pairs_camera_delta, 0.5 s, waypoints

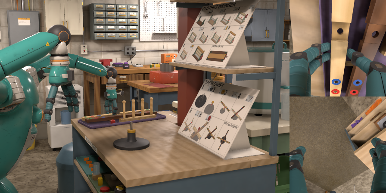R -261 49 1149, 0 99 16, 34 -15 93, 126, tips 0 -75 146, 12 74 147, -12 74 147. L -191 101 2115, 0 99 16, 53 13 -84, 29, tips 0 25 146, 12 -21 147, -12 -21 147. Base. Camera 470, 0 -99 -16

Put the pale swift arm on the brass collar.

R: position x=+0 y=+0 z=+0 rotation rx=-0.1 ry=+0.0 rz=+0.0 index index_x=+0 index_y=+0 index_z=+0 middle middle_x=+0 middle_y=+0 middle_z=+0 | L: position x=+0 y=+0 z=+0 rotation rx=+0.2 ry=+0.4 rz=+0.1 grip=-20 thumb thumb_x=+0 thumb_y=-27 thumb_z=-11 index index_x=+0 index_y=+22 index_z=-8 middle middle_x=+0 middle_y=+21 middle_z=-7 | base forward=-1 left=+0 turn_left=+0.0
